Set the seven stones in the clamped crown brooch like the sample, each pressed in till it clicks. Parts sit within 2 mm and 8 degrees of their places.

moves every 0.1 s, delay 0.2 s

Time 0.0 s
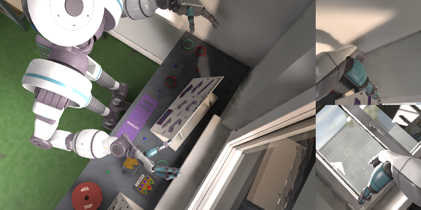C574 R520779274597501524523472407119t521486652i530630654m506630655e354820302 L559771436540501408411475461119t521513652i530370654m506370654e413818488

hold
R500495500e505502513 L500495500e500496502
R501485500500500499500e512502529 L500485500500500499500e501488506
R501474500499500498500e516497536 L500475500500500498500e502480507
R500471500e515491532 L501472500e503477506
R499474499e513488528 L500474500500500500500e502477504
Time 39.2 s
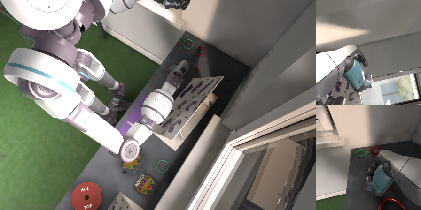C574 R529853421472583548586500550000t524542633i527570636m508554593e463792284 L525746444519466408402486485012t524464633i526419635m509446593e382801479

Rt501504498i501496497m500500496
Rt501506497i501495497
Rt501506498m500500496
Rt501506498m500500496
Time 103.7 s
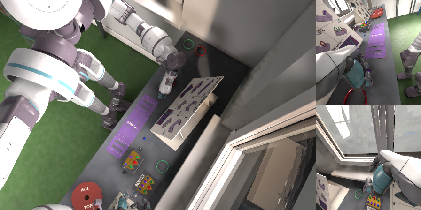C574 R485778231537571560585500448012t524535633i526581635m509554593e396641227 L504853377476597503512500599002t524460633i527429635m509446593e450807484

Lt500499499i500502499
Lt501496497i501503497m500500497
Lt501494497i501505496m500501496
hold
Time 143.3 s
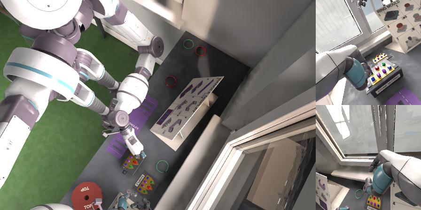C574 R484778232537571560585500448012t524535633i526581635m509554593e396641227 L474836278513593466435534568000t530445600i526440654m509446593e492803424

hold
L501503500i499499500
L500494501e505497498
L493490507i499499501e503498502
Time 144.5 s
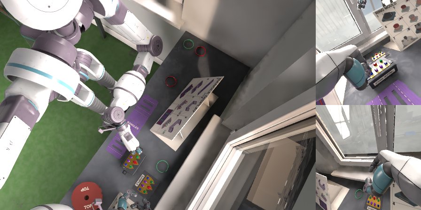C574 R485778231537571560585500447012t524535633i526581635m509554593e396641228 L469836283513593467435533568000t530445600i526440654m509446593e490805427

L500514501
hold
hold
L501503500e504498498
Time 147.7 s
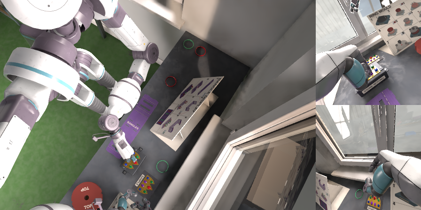C574 R484777232537571560585500448012t524535633i526581635m509554593e396641227 L462836273513593466435534568000t530446600i526440654m509446593e484806417

L500503500e504498498
L499494499
L496491490i500502499
L491491484
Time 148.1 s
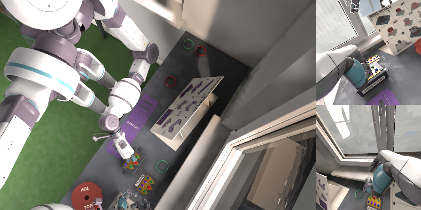C574 R484778231537571560585500448012t524535633i526581635m509554593e397641227 L462835273512593466435533568000t530445600i526439654m509446593e485806416

L491497487
L495504494i500499500
L498509498e500499499
L500513500
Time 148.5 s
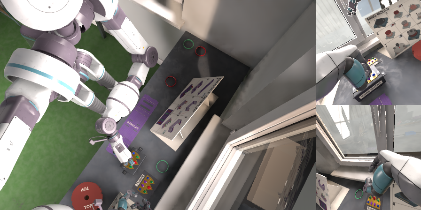C574 R485778231537571560585500448012t524535633i526581635m509554593e396641227 L459833269512594467435533568000t530446600i526441653m509446593e483806411

L501514501t500499500
L499515501
L499515501i500498501
hold
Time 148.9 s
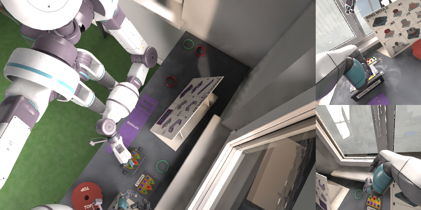C574 R485777231537571560585500448012t524535633i526581635m509554593e396641227 L459836268513593466435534568000t530446600i526440654m509446593e482806411

hold
Li500501500
L500512500
L500503500i500502499
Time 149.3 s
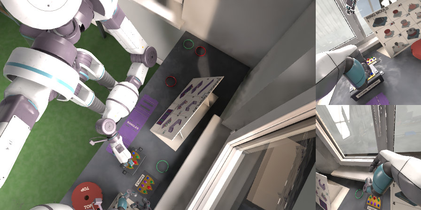C574 R484778232537571560585500448012t524535633i526581635m509554593e396641227 L459836268512593466435534568000t530446600i526439654m509446593e482806412

L502494499e505497496
L512490494i500503499e511494494
L521490490e513491494
L519498492
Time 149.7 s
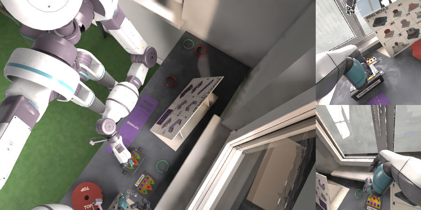C574 R484778231537571560585500447012t524535633i526581635m509554593e396641227 L459835268512594467434533568000t530445600i526440654m509446593e483806411

L510504497
L502511500
L500513500
L499513500
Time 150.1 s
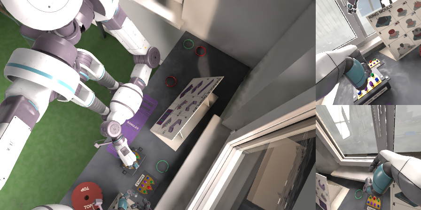C574 R485778231537571560585500448012t524535633i526581635m509554593e396641227 L466834265512594467435532568000t530445600i526441653m509446593e486804410

L499515501
hold
L499514500
L500514500
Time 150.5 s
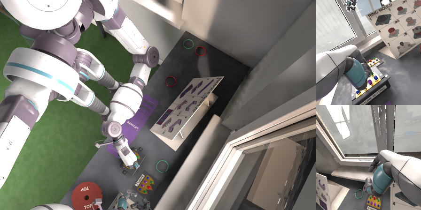C574 R485777232537571560585500448012t524535633i526581635m509554593e396641227 L466836265513593466435534568000t530445600i526440654m509446593e485805411

hold
L500512500e502500499
L500503500e504498498
L501494501i500502499e505498499
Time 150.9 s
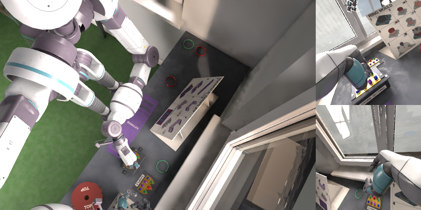C574 R484778232537571560585500448012t524535633i526581635m509554593e396641227 L466836265512593466435534568000t530445600i526440654m509446593e485805411

L509490509e509496508
L516490517i500502499
L514497516
L507505509i500498501
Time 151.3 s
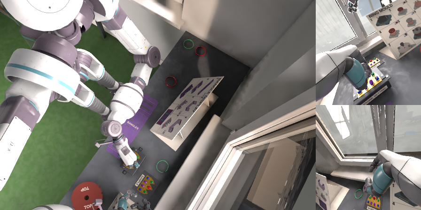C574 R485778231537571560585500447012t524535633i526581635m509554593e397641227 L467834267512594467435533568000t530445600i526442653m509446593e488804411

L502510502
L501513500
L499514500
L499514501i500501500e499501502
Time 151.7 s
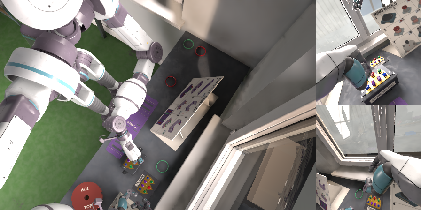C574 R485777231537571560585500448012t524535633i526581635m509554593e396641227 L471834271512594467435533568000t530445600i526440654m509446593e490804416

L500515501
hold
hold
Li500502499
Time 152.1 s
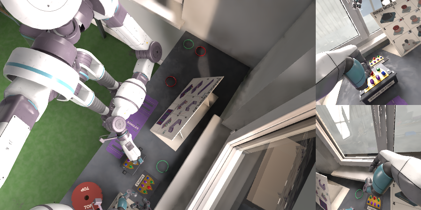C574 R484777232537571560585500448012t524535633i526581635m509554593e396641227 L471836271513593466435534568000t530445600i526439654m509446593e489804417

L501512500i500502499
L501503500
L501491500i500501500
L502480502e508495497
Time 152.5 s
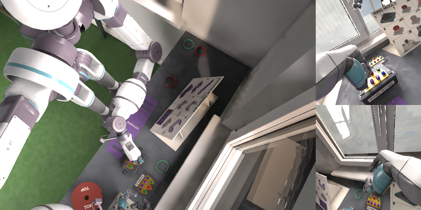C574 R484778231537571560585500448012t524535633i526581635m509554593e396641227 L471836271512593466435534568000t530446600i526440654m509446593e489804417

L502470505e511492498
L503468511e512492503
L504469515
L505475514
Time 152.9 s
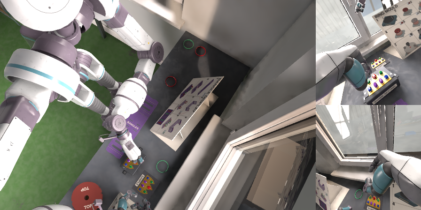C574 R485778231537571560585500448012t524535633i526581635m509554593e396641228 L472829272512594467435533568000t530446600i526440654m509446593e492802416

L504482510
L502490505
hold
hold
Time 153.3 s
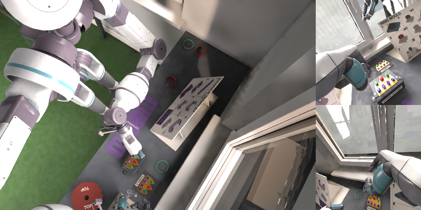C574 R485777231537571560585500448012t524535633i526581635m509554593e396641227 L474818278512594467435533568000t530446600i526440654m509446593e495800419

hold
hold
hold
hold
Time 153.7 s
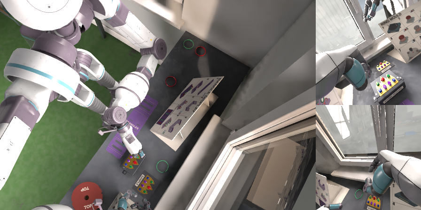C574 R485778231537571560585500448012t524535633i526581635m509554593e396641227 L474817278512594467435533568000t530446600i526440654m509446593e495800419

hold
hold
hold
hold
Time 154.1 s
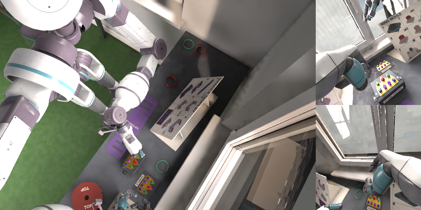C574 R485778231537571560585500448012t524535633i526581635m509554593e396641227 L474817278512594467435533568000t530446600i526440654m509446593e495800419

hold
hold
hold
hold
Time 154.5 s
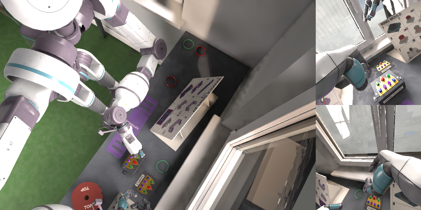C574 R485778231537571560585500448012t524535633i526581635m509554593e396641227 L474817278512594467435533568000t530446600i526440654m509446593e495800419

done
